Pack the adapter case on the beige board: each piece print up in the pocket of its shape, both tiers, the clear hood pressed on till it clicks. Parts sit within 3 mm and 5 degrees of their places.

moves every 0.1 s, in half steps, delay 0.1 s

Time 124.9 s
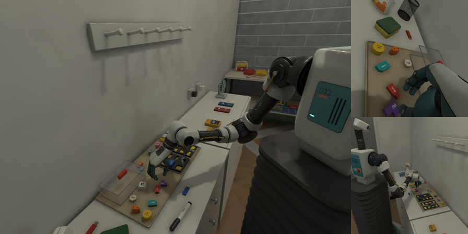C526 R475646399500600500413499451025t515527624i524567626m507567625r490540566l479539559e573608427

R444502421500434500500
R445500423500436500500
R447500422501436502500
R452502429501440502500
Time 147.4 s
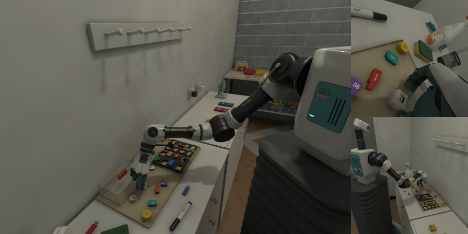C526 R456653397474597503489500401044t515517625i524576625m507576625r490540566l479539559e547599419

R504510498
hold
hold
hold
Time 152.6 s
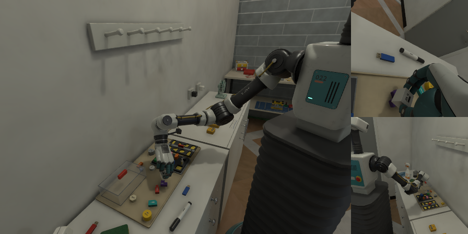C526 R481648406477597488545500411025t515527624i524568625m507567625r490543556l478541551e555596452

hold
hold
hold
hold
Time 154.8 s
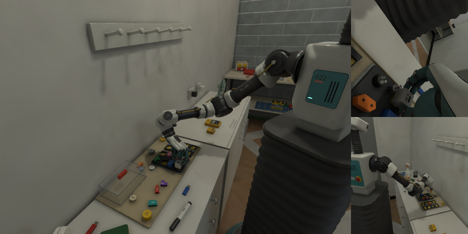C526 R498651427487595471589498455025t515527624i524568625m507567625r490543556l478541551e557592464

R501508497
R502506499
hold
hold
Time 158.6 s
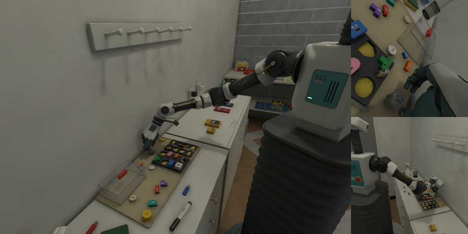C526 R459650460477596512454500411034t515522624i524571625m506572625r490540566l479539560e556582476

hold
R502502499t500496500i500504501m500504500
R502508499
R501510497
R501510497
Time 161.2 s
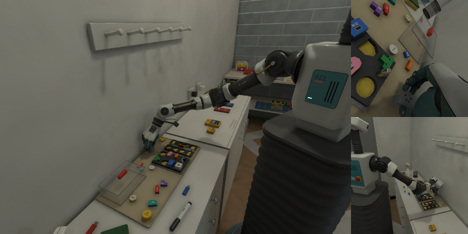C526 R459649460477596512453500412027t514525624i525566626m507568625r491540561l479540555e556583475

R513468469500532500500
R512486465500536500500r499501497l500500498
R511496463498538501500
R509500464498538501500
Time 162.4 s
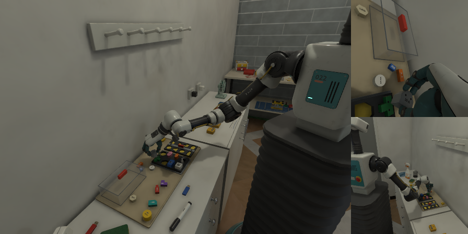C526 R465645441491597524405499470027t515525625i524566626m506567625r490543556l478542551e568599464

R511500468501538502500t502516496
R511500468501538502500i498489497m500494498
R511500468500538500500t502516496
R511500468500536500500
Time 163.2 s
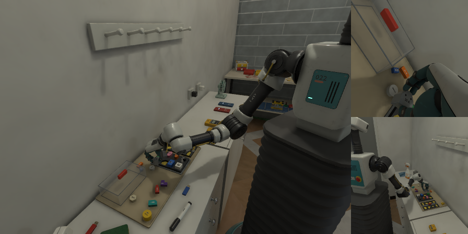C526 R469647428505597526403499525027t515525625i524566626m506567625r490543556l478542551e567607437

R511500469501536502500
R511500469500538500500
R511500468500538500500
R511500469500536500500
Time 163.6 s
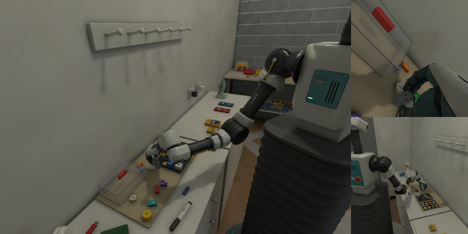C526 R471647422512597523413498550027t515525625i524566626m506567625r490543556l478542551e564606425

R512512471500534500500
R509532479500526500500
R507538486500516500500
hold
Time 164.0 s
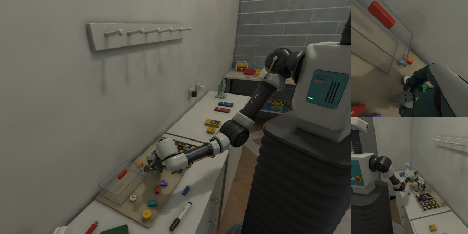C526 R473652416516597520426499567027t515525625i524566626m506567625r490543556l478542551e561603416

hold
R502496499500500500500
hold
hold
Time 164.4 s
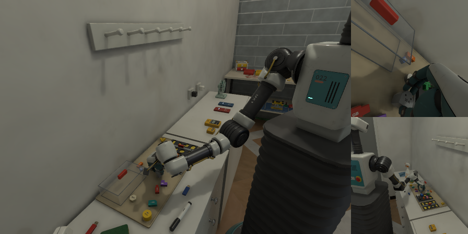C526 R473654416517597520427498568027t515525625i524566626m506567625r490543556l478542551e560603415

R503502501499502503500
R503506501495504504500
R503508503
R503504501
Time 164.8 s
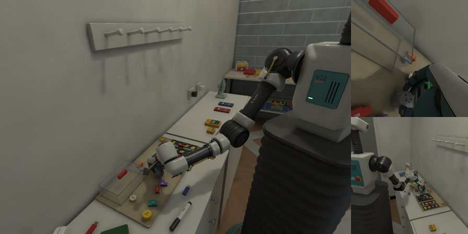C526 R473655416516597518428499570027t515525625i524566626m506567625r490543556l478542551e560603415

R502502499
hold
hold
hold
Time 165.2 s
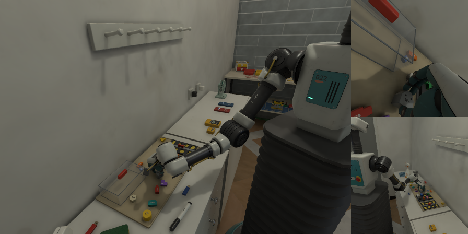C526 R473656416515597518428499570027t514525625i524566626m506567625r490543556l478542551e560603415

Rt501508498i499495498m500497499
Rt500499500i500499500m500499500
Rt500498500i500502500m500502500
Rt500497500i500504500m500505500
Rt501491500i500513500m500511500r500499502l500499501
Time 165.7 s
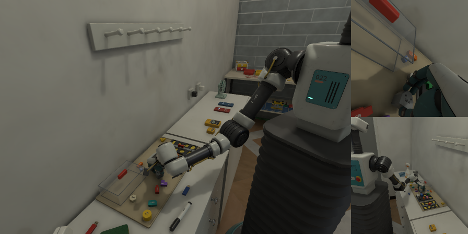C526 R473656416515597518428499570030t514523625i524567626m506568625r490543556l478542551e560603415

Rt501492500i500511500m500508500r500496504l501498505
Rt501496500i500506500r500499505l500499503
Ri500500499r500499503l501499505
Rr499501504l500499504
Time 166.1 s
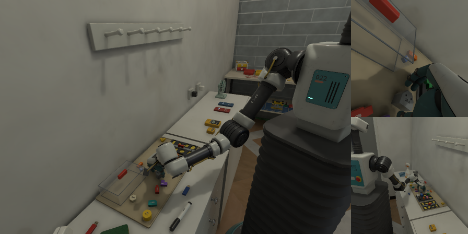C526 R473656416515597518428499570048t515515625i524579626m506577625r490541560l478540554e560603415

hold
Rr500500503l500499502
Rr500500502
R503482501500494500500l501500501
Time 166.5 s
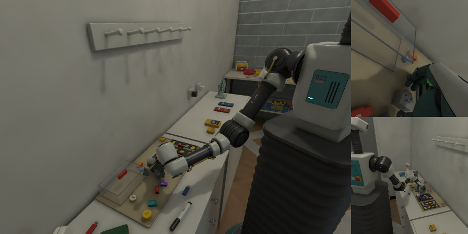C526 R473656416515597518428499570047t515516625i524578625m506577625r490541564l478539559e560603415

R504458498497486499500r500499501
R504452498496472500500r500499501
R506468498491456499500
R506488500491444499500
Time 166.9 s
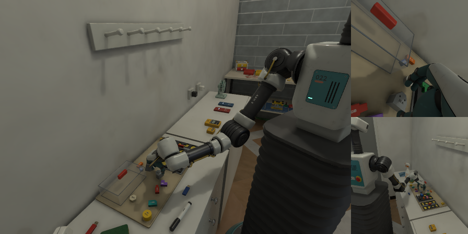C526 R473651416514597518421500562047t515516625i524578625m506577625r490540565l479539559e563605418

R506494500491440499500
R506496500489442500500
R506496498489442500500
R504496498489442500500
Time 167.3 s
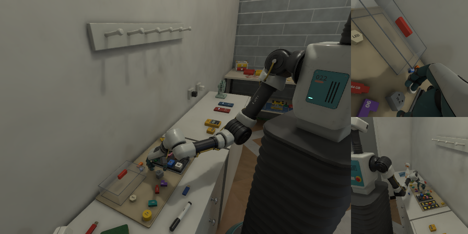C526 R474649416508599515403504525047t515516625i524578625m506577625r490540566l479539559e569609429

R504496498489440500500
R504498498491440499500
R506498498491442499500
R506496498488442498500
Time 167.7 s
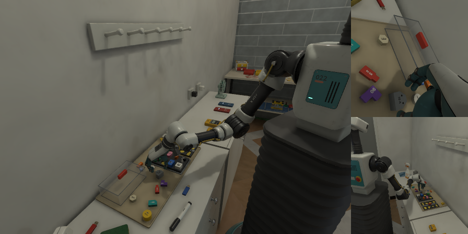C526 R474649416502599511402504482047t515516625i524578625m506577625r490540566l479539559e571608443

R504496500488442498500
R503496501489442500500
R502498499489442500500
R504496498491454499500
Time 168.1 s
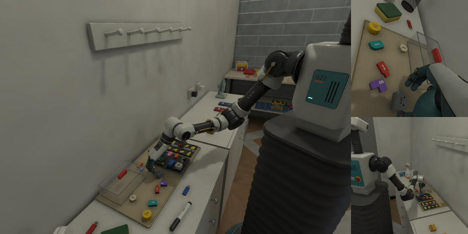C526 R474649415500600504418502443047t515516625i524578625m506577625r490540566l479539559e569604455

R502496499
R502496499499494498500
hold
R502496499500500500500
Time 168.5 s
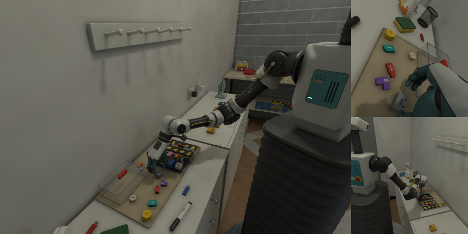C526 R474649415500600500432500427047t515516625i524578625m506577625r490540566l479539559e566600459

R502502499
R502516499500498500500
R502528499500496500500
R502528499500496500500
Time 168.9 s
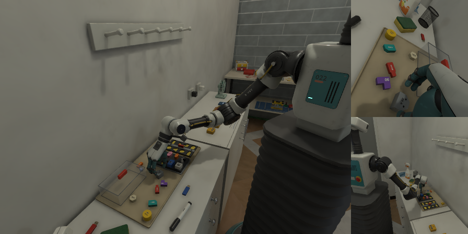C526 R474651415500600500432500426047t515516625i524578625m506577625r490540566l479539559e566600459

R502522499
R501510497
R501502497
hold
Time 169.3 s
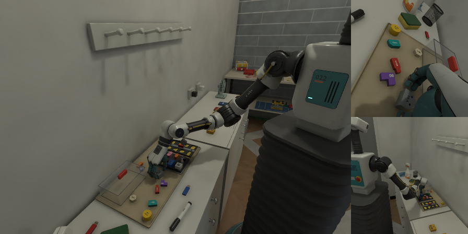C526 R474656415500600500434500425047t515516625i524578625m506577625r490540566l479539559e566601457

hold
hold
R502496499
hold
R500496500
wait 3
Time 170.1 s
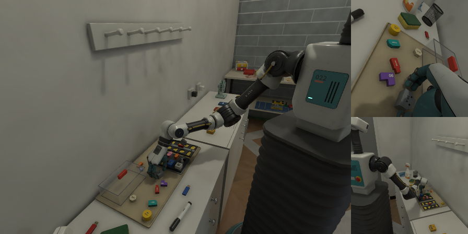C526 R474656415500600500434500425047t515516625i524578625m506577625r490540566l479539559e565601456

Rt500506500i500495500m500495500
hold
Rt500506500i500495500m500495500
Rt500505500i500496500m500495500
Rt500505499i500496500m500495500
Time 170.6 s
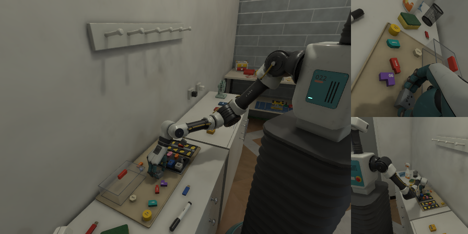C526 R474656415500600500434500425035t515522625i524572625m506572625r490540566l479539559e565601456

Rt500500499i500496500m500498500
Rt500506499i500499500
Rt501512497i499497499m500496498r500501498l500500498
Rt501517497i499495499m500494498r500500497
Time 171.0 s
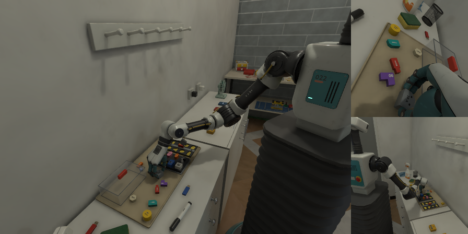C526 R474656415500600500434500425033t515523624i524570625m506570626r490540566l479539559e565601456

Rt501515497r500500497l501500497
R506486509500498500500i499493499m500493498r500500497
R510466524500492500500r500500497l501501498
R515458548498484501500t501513497r500500497l500500498
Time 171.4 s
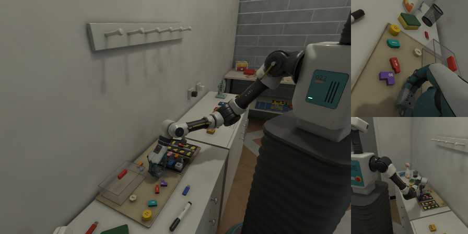C526 R475655417500600500434500425031t515525624i524571626m506571625r490540562l479539556e566601457

R521466573498476501500
R525482583498472501500r500501497l500500498
R524494575498474501500
R517502552498482501500r500501498l500501498
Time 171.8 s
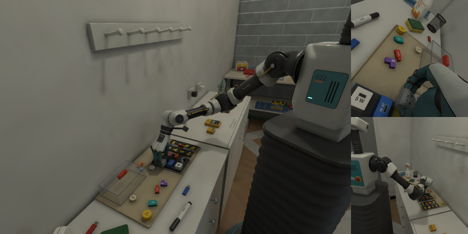C526 R479649431499600499448499414031t515525624i524571626m506570625r490541558l479540554e565590475

R507500523
Rr500501498l500501498
hold
hold
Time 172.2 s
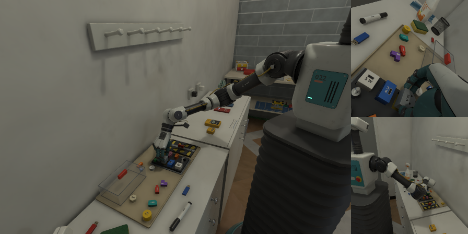C526 R480650436499600498453498412031t515525624i524571626m506570625r490542556l478541551e565585481

hold
hold
R502498499
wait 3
R502502499499500498500
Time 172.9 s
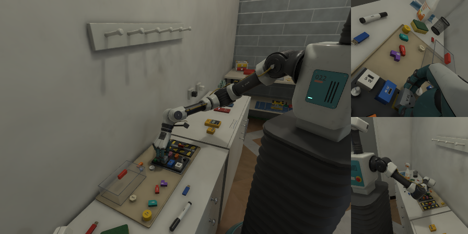C526 R480650436499600498453498412031t515525624i524571626m506570625r490542556l478541551e565585480

R502508499498502496500
R502512499
R502512499
R501512497
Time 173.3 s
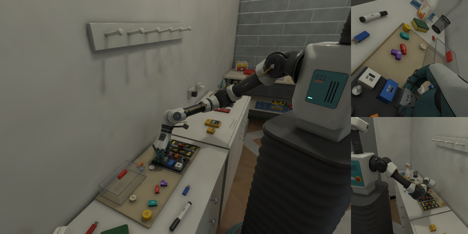C526 R480653437501600497452498412031t515525624i524571626m506570625r490542556l478541551e565586479

R501510497
R501506497
hold
R502498499
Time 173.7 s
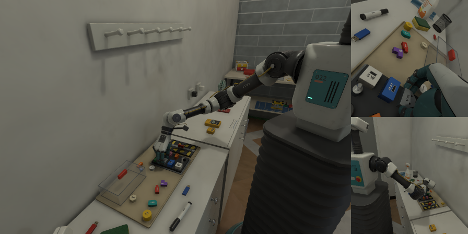C526 R480655436501600497452498412031t515525624i524571626m506570625r490542556l478541551e565588477

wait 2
Rt501507499i500496499m500496499
Rt499500500i500499500m500499500
Rt500498500i500502500m500502500
Rt500496500i500504500m500504500
hold
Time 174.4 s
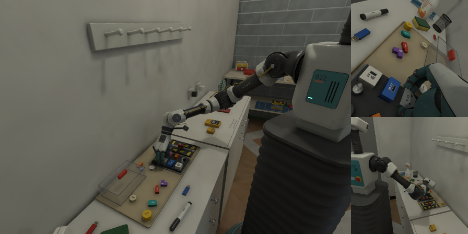C526 R480655436501600497452498412035t515522624i524572626m506572625r490542556l478541551e565588477

Rr500500501
Rr500498503l501498502
Rr500499506l500498505
R500478496i500499500r500499504l500499504
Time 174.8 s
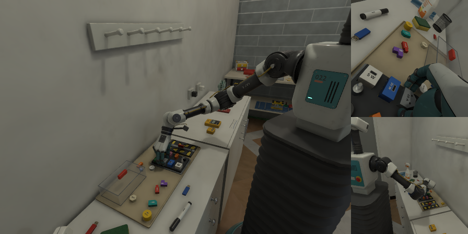C526 R480655437501600497452498412040t515520624i524575626m506574625r490541558l479540552e565588477

R500446494500502500500
R495436472502512499500r500500502l500501503
R491456437502528499500
R488480406500540500500r500500502
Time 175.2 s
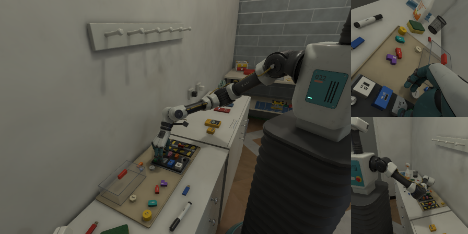C526 R479646433501600498447499415040t515520624i524574626m506574625r490540562l478540557e565585481

R483496395501546502500r500500502l501500501
R480504392503548501500r500500502
R481508395502548499500r500500502l500500501
R481508395502548499500l500499501
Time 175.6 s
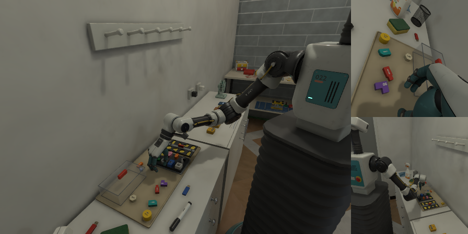C526 R475646412500600498422499437040t515520624i524574626m506574625r490540564l479540558e567600461

R483508395503548501500
R484508396503548501500
R483508395503548501500r500500501
R483506395503548501500
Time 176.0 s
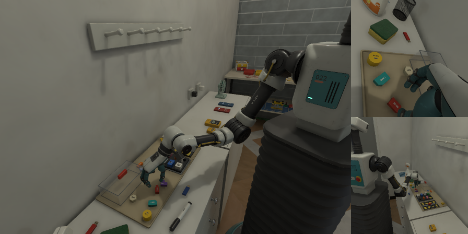C526 R471648390500600499405500467040t515520624i524574626m506574625r490540565l479539559e569608430

R484506396503546501500
R483508401503546501500
R484510407503542501500
R491506430501530502500
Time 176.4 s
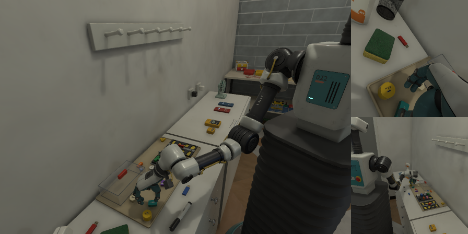C526 R467650369500600500400500500040t515520624i524574626m506575625r490540566l479539559e566603404

R497500467501514502500
hold
hold
hold
